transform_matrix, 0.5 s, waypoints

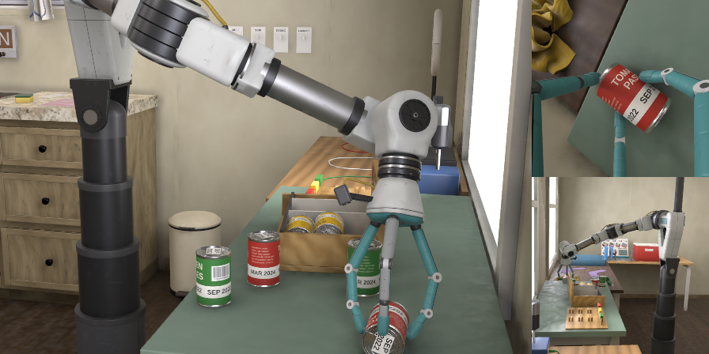R 630 -587 38, -5 -42 -91, 10 90 -42, 56, tips 0 -34 199, 31 17 199, -31 17 199. Base. Camera 615 -1497 441, -16 96 -21, 99 16 1
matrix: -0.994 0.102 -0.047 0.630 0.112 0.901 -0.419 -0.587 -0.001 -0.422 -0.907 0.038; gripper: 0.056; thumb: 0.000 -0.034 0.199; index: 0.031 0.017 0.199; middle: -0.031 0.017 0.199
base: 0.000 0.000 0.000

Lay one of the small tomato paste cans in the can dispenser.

matrix: -0.989 0.140 -0.047 0.630 0.147 0.902 -0.405 -0.586 -0.014 -0.408 -0.913 0.058; gripper: 0.040; thumb: 0.000 -0.019 0.195; index: 0.008 0.007 0.193; middle: -0.009 0.006 0.193
